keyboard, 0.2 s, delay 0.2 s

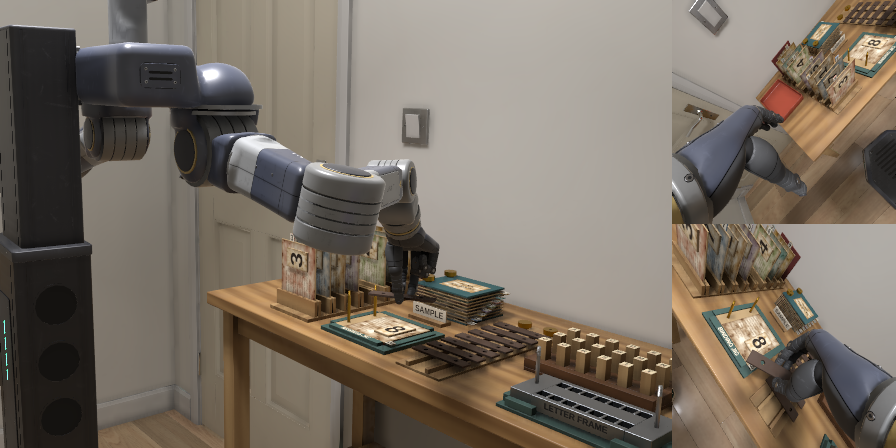R 121 336 1221, 1 100 2, 41 -2 91, 17, tips 15 29 124, 24 61 126, 6 62 126, -9 41 58, -21 40 52. L -266 184 1586, -10 99 -7, -92 -12 -37, 96, tips 15 12 123, 21 -106 124, 4 -106 125, -13 -107 122, -28 -104 102. Base. Camera 443, 0 18 98, 100 -2 0

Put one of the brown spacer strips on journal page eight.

R> a12 w31 q12 x15
